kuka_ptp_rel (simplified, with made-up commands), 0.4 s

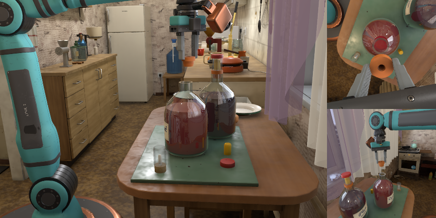R joints -21 -11 97 0 94 58, 509 167 342, 0 -1 -100, 61 79 -1, 41. Camera 762 -828 442, -31 91 -26, 95 32 -3

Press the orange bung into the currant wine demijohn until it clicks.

PTP_REL {A1 -0.73, A2 -0.47, A3 1.43, A4 0.01, A5 -0.97, A6 0.73}
GRIP(31.3)
